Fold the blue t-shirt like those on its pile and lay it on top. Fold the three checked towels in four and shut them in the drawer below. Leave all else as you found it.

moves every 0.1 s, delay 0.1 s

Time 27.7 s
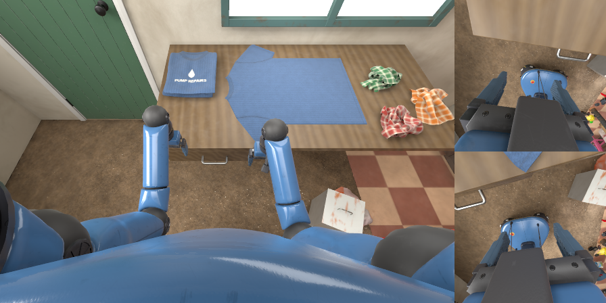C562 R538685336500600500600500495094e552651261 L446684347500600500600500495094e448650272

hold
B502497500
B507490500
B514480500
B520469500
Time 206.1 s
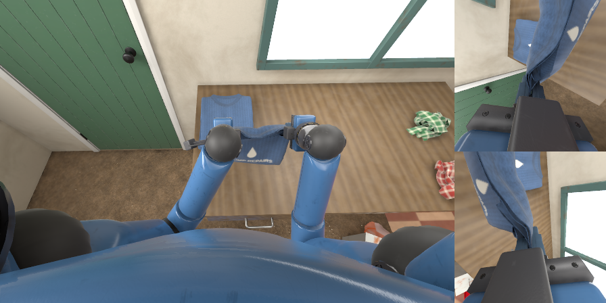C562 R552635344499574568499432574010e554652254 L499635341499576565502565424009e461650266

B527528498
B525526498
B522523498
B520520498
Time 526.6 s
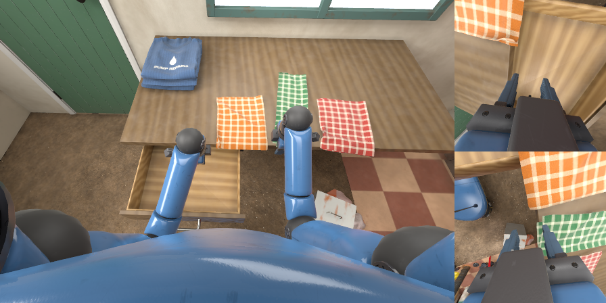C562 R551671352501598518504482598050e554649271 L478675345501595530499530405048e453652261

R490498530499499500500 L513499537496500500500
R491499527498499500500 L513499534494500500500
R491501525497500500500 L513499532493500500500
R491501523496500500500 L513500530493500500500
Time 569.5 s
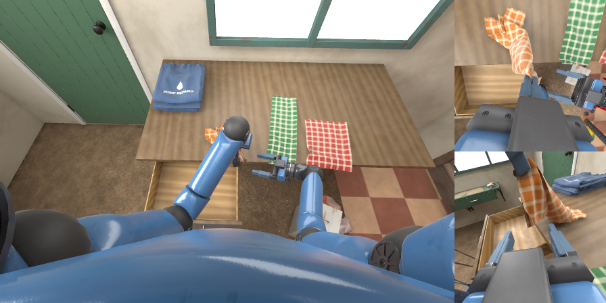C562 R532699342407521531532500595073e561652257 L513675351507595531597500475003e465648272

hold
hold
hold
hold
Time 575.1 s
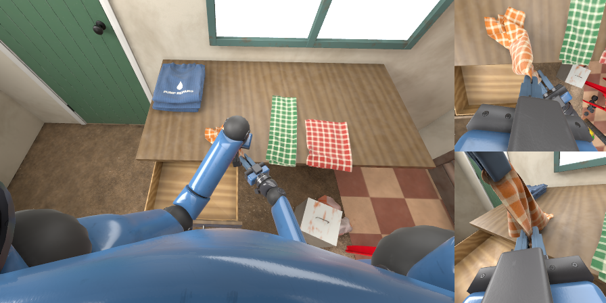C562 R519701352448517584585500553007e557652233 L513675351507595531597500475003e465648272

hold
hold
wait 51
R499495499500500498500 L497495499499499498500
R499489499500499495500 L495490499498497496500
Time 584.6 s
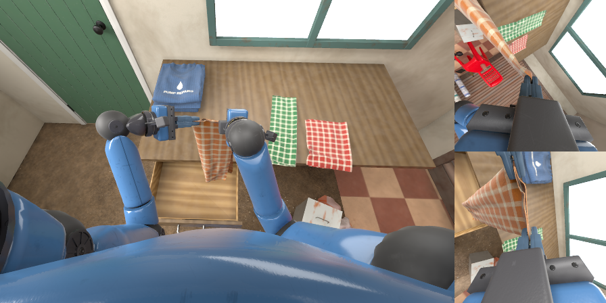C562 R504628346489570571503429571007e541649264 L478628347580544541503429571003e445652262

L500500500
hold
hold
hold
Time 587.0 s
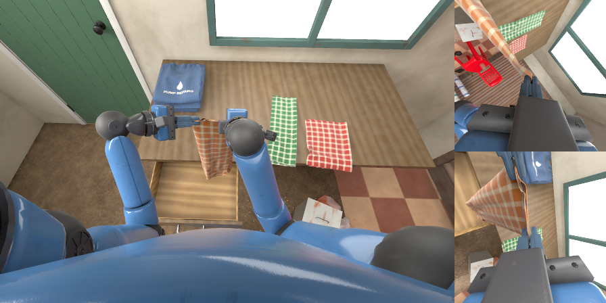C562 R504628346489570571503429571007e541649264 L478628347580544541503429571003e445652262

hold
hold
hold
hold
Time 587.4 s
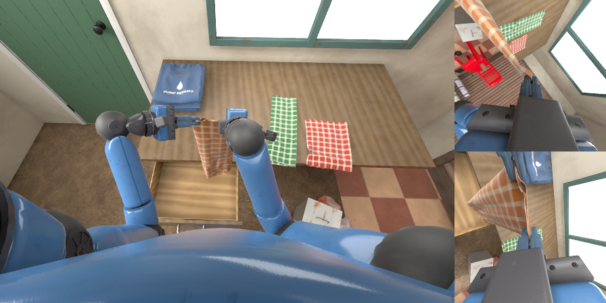C562 R504628346489570571503429571007e541649264 L478628347580544541503429571003e445652262

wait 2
R501505500 L500506500
R501511500 L500512500
R500514501 L500514501
R500515502 L500515502
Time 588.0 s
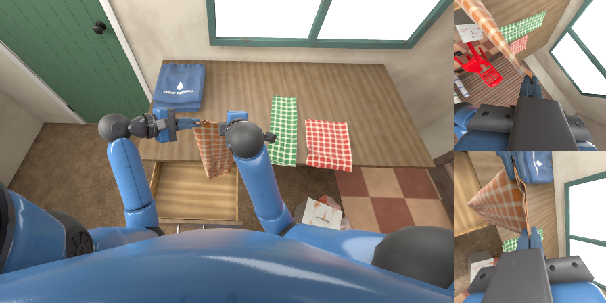C562 R504632346489570571503429571007e543650261 L478632347580544540503429571003e446652259

R501516503 L500516503
R501516504 L500516504
R500516505 L500516505
R500516506 L500515506
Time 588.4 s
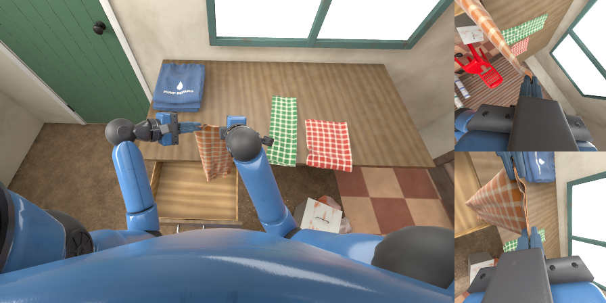C562 R504639348489570571503429571007e546651258 L478639349580544540503429571003e446652257

R501514507 L500515508
R501513509 L500514510
R500512513 L500512513
R501512518 L500511518
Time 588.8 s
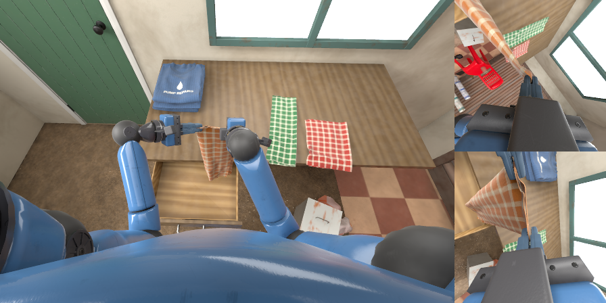C562 R505645353489570571503429571007e547651257 L478645354580544540503429571003e446652258

R501511522 L500511522
R501510524 L500511524
R501510524 L500510524
R501510524 L501510524
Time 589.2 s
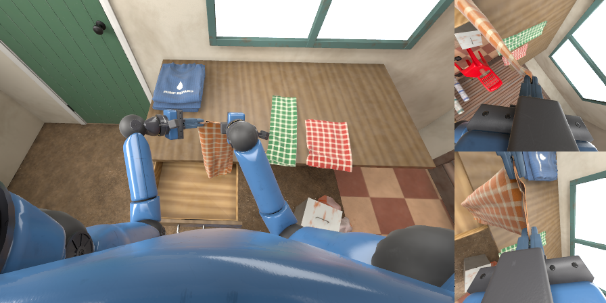C562 R505650363489570571503429571007e546650262 L479650363580544540503429571003e445651266

R501510523 L501510523
R501509523 L500510523
R501509523 L500509524
R501509523 L500509524
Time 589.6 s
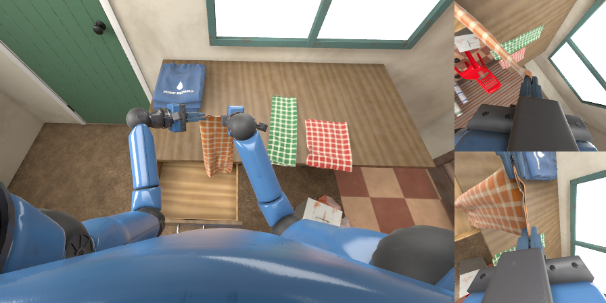C562 R506655373489570571503429571007e544649268 L479655374580544540503429571003e444649274

R501510523 L500510524
R501509524 L501510523
R501509523 L501509523
R501508523 L501509523
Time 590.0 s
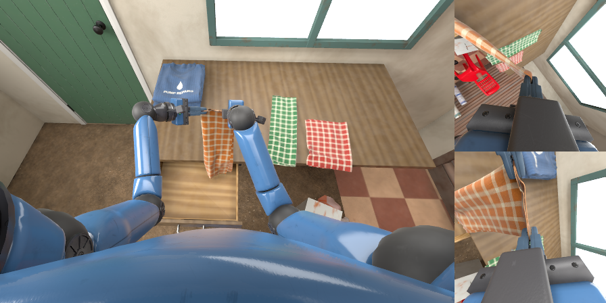C562 R506659384489570571503429571007e542647274 L480659385580544540503429571003e443646283

R501508522 L500509523
R501509521 L500509522
R501509521 L500508521
R501508520 L500508520
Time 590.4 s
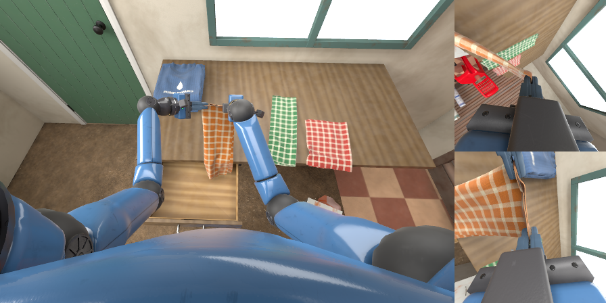C562 R506664394489570571503429571007e541644281 L480663395580544540503429571003e443642292

R501508519 L500509520
R501508519 L501509519
R500507518 L501507518
R500506517 L500507517
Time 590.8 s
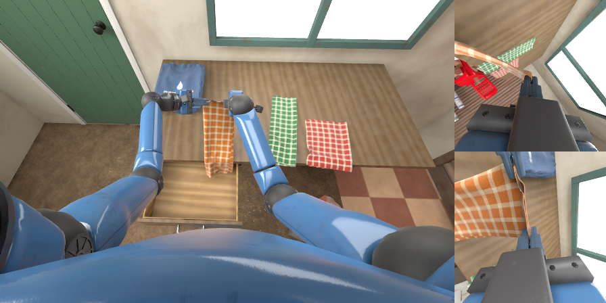C562 R507667402489570571503429571007e540640287 L480667403580544540503429571003e442637300

R501507515 L500507516
R501506514 L500506515
R501505514 L500505514
R501505512 L500505513
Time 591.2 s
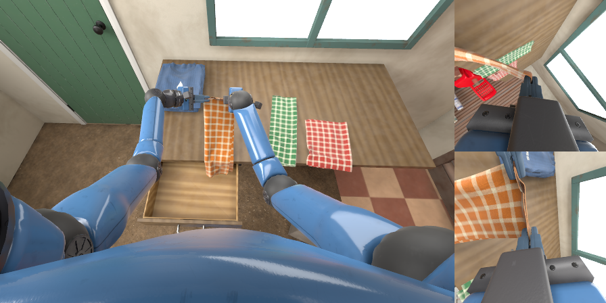C562 R507670409489570571503429571007e539637292 L481670410580544540503429571003e442631308

R501504511 L500505512
R500504509 L500504510
R500502506 L500502506
hold
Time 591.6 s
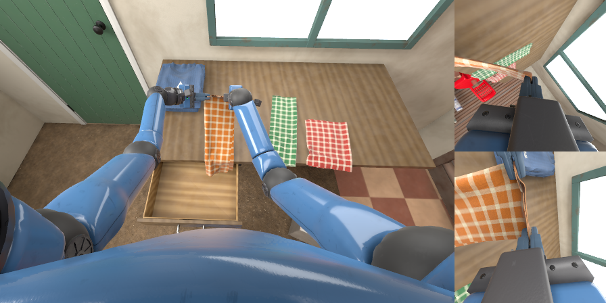C562 R507672413489570571503429571007e539634296 L481672414580544540503429571003e441626313

hold
hold
hold
hold
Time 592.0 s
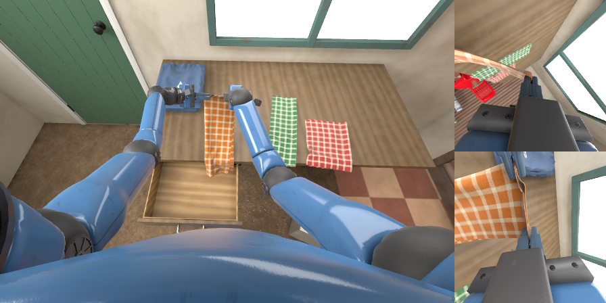C562 R507672413489570571503429571007e539634296 L481672414580544541503429571003e441626314

hold
hold
hold
hold
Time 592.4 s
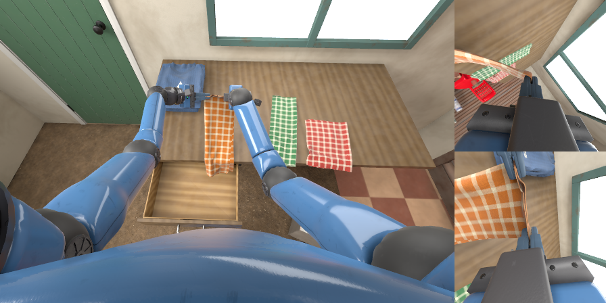C562 R507672413489570571503429571007e539634296 L481672414580544541503429571003e442626313

hold
hold
hold
hold
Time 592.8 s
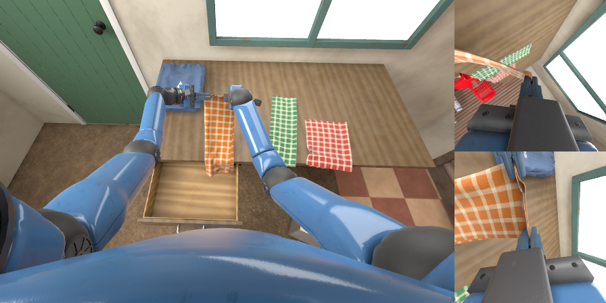C562 R507672413489570571503429571007e539634296 L481672414580544541503429571003e442626314

hold
hold
Le500504499
Re499506501 Le500509498
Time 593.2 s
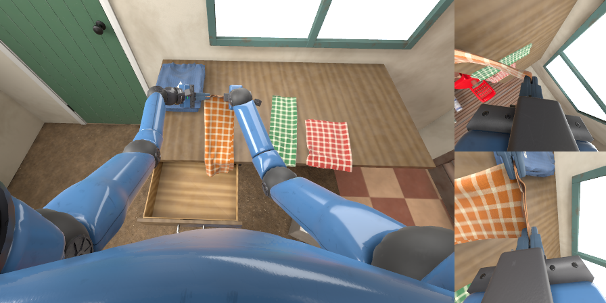C562 R507672413489570571503429571007e539634296 L481672414580544541503429571003e442626313

R500498500e499509501 Le500513497
Re499511501 L500498500e500516497
Re499514502 Le500518497
Re499516502 Le500520497
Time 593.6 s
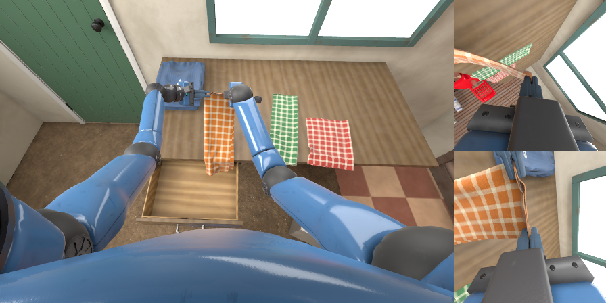C562 R507666413489570571503429571007e538634296 L481666414580544541503429571003e442627312

Re499517503 Le500522497
Re499517503 Le500522498
Re499517504 Le500521499
Re498517504 Le500520500
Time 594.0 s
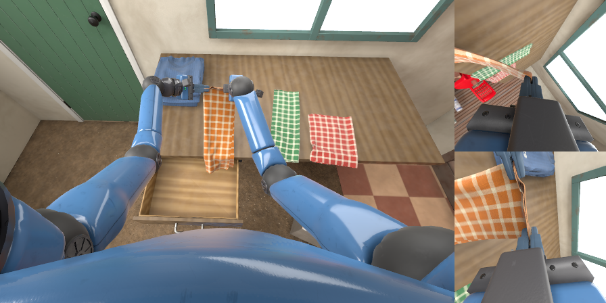C562 R507658413489570571503429571007e538633298 L481658414580544541503429571003e442628311

Re498517504 Le500520500
Re498516504 Le500520501
Re498516505 Le499519501
Re498515505 L500500500e499518502
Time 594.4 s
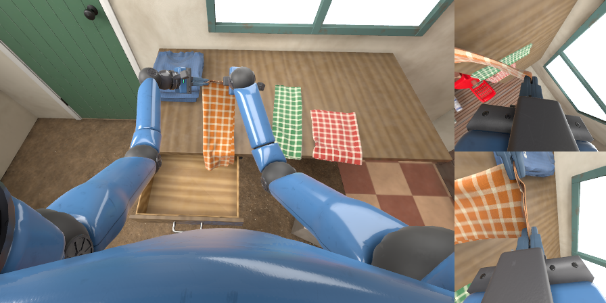C562 R507649413489570571503429571007e537632299 L481649414580544541503429571003e442628311

R500500500e498512504 Le499515502
Re499510503 Le499511501
Re499507503 Le500508501
R500500499
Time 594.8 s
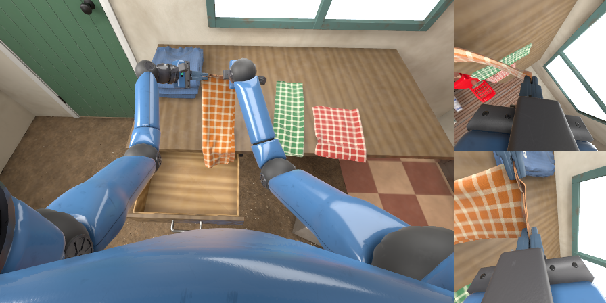C562 R507643413489570571503429571007e537630301 L481643414580544541503429571003e442628311

Re499503501 Le500503500
hold
hold
hold
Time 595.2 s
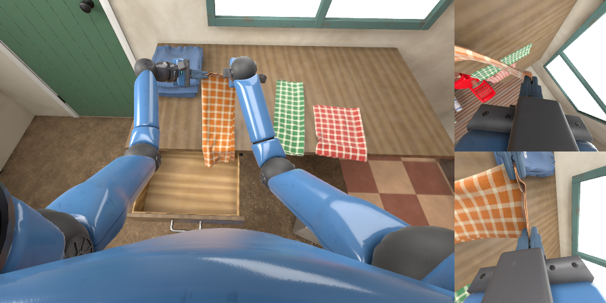C562 R507642413489570571503429571007e537630301 L481642414580544541503429571003e442628312

hold
hold
hold
R501501502 L500502503
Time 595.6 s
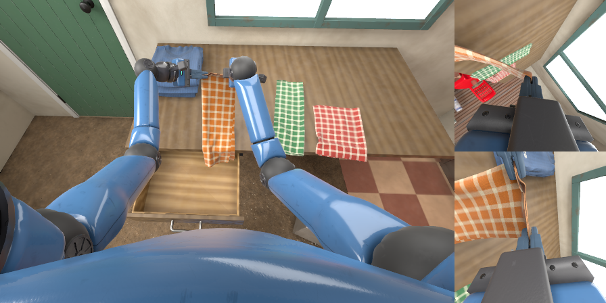C562 R507642413489570571503429571007e537630301 L481642414580544541503429571003e442628312

R501503506 L500503506
R501503509501500499500 L500503508501500499500
R501504510502500499500 L500504510502500499500
R501504510 L500504511
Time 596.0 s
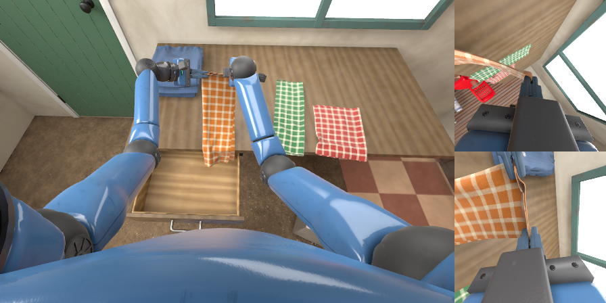C562 R507644417489569572502428570007e537629303 L481644418581543541503428570003e441625314

R501504509501500500500 L500504510501500500500
R501503508 L500503509
R501503507501500500500 L500503507501499500500
hold
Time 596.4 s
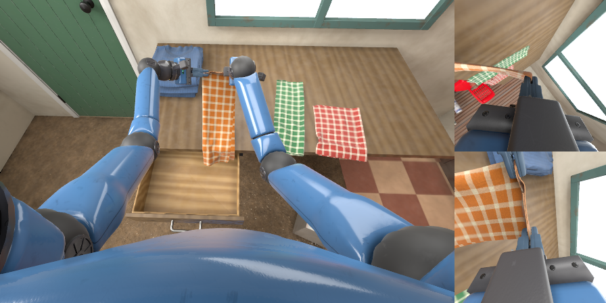C562 R508646421489568572502427569007e537627305 L481646422581542542502427569003e441621318

hold
hold
hold
L500500500
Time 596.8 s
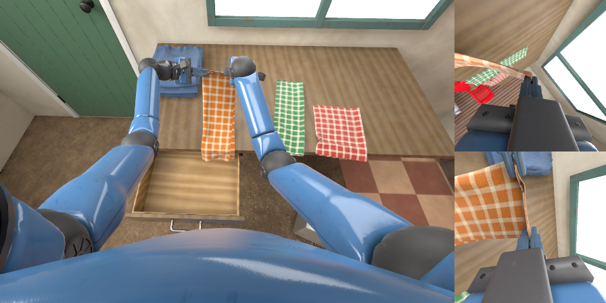C562 R508646421489568573502427569007e537627305 L481646422580542542502427568003e441621318

hold
hold
hold
hold
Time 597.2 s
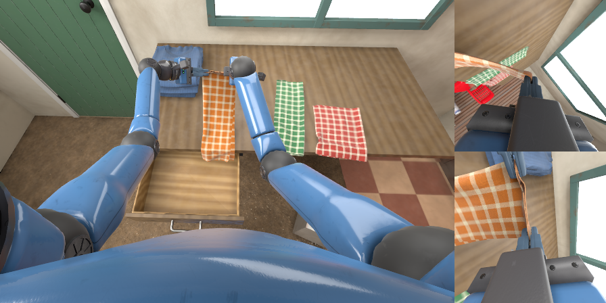C562 R508646421489568573502427569007e537627305 L481646422580542542502427569003e441621318

hold
hold
hold
hold
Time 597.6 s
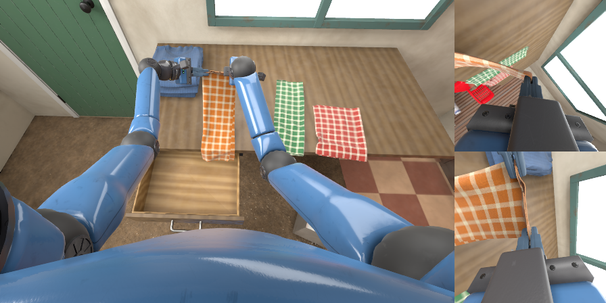C562 R508646421489568573502427569007e537627305 L481646422580542542502427569003e441621318

hold
hold
hold
hold
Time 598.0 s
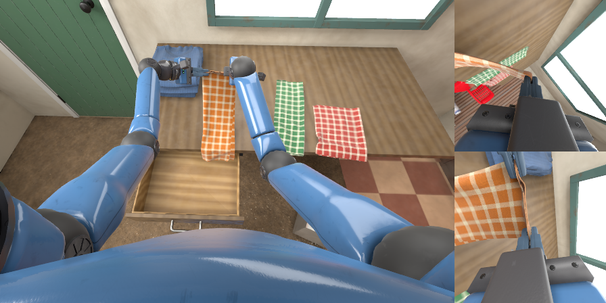C562 R508646421489568573502427569007e537627305 L481646422580542542502427569003e441621318

hold
hold
hold
hold
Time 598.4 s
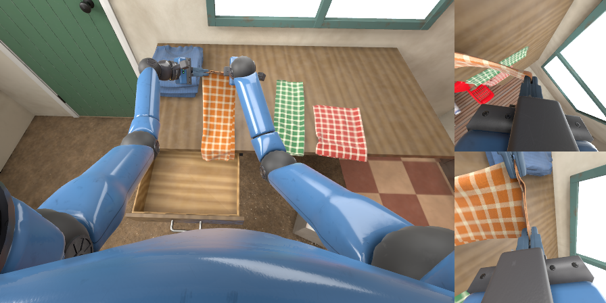C562 R508646421489568573502427569007e537627305 L481646422580542542502427569003e441621318

hold
hold
hold
R500499503501500500500 L500500503501500500500
R500499506 L500500506
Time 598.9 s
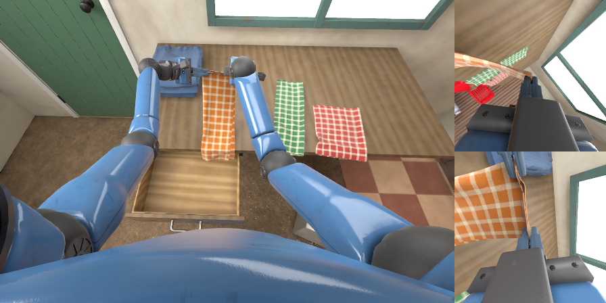C562 R508646421489568573502427568007e537627305 L481646422580542542502427568003e441621318

R500500509502500500500 L500499509502500500500
R501500510502500500500 L500499510
R501500510502500500500 L500500511502500500500
R500499510502500500500 L501499511503500500500
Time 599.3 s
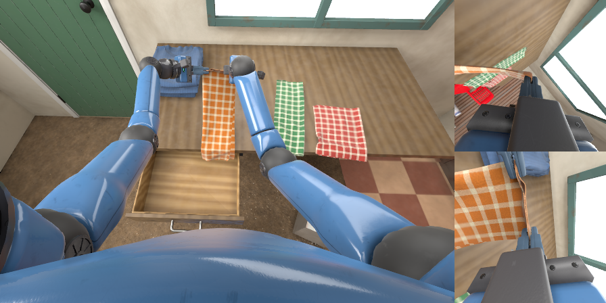C562 R508646425489566574502425567007e537624307 L481646426581541543502425567003e441616322

R500499509502500500500 L500499509
R501499507502500500500 L500499506
L500499504501499500500
hold
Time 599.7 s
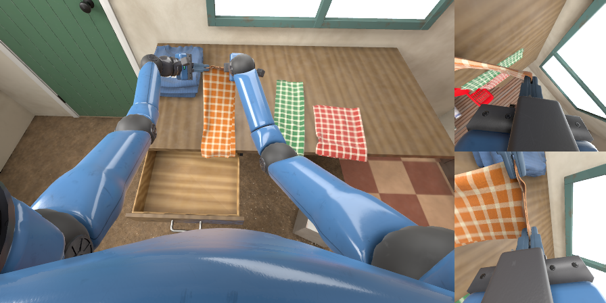C562 R508646429489564576502424565007e536623309 L481646430581540544502424565003e441611325

hold
hold
hold
hold
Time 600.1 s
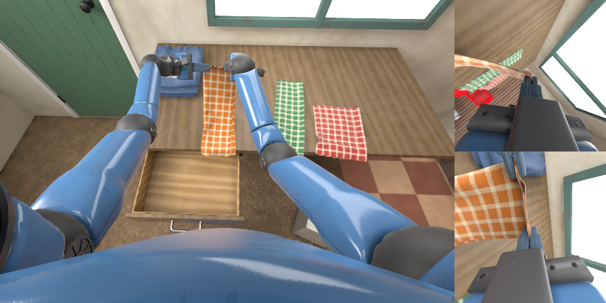C562 R508646429489564576502424564007e536623309 L482646430580539544502424564003e441612325

hold
hold
hold
hold
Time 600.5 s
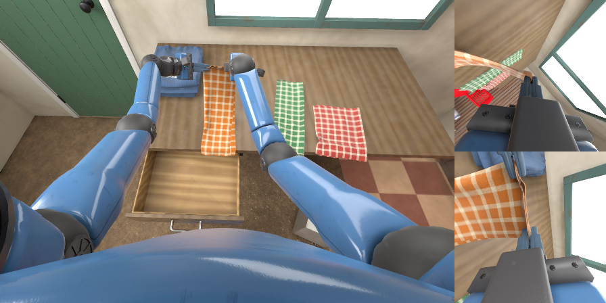C562 R508646429489564576502424564007e536623309 L482646430580539544502424564003e441612325

hold
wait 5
R500500496499500500500 L500500496499500500500
R500500491498500500500 L499500492498500500500
R499500489498500500500 L499500489498500500500
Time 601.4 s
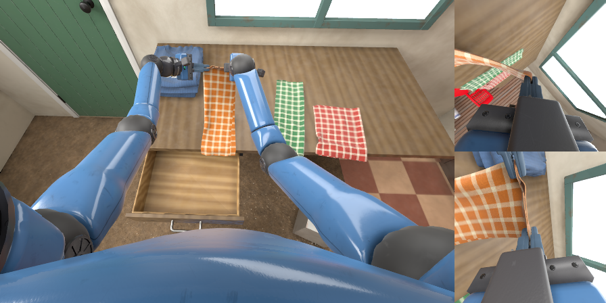C562 R508646427489565575502425566007e537624308 L481646428581540544502425566003e441614323

R499501488498500500500 L499500488498500500500
R500501487497500500500 L500501487497500500500
R500501486497500500500 L500501486497500500500
R499503485497500500500 L499502485497500500500
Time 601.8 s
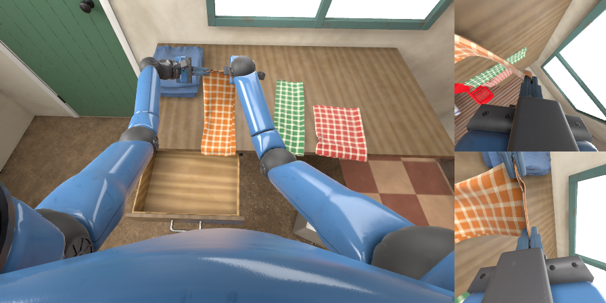C562 R508646422490568573503427568007e537626305 L481646423580542542502427569003e441620319

R499503485496500500500 L499503485497500500500
R500502485496500500500 L500503485496500500500
R500504484497500500500 L499504484496500500500
R500506483497500500500 L499506483497500500500
